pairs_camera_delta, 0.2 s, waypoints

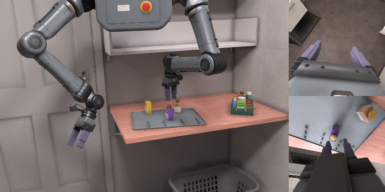R 153 10 1520, 5 97 25, 75 -20 63, 40. L -302 210 1153, -34 87 -35, -61 8 79, 94. Base. Camera 536, -4 -97 -25

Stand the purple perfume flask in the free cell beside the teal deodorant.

R: position x=-11 y=+12 z=+0 rotation rx=+0.0 ry=-0.2 rz=+0.1 | L: position x=-1 y=+0 z=+0 rotation rx=+0.6 ry=-0.3 rz=+0.1 | base forward=+0 left=+0 turn_left=+0.0
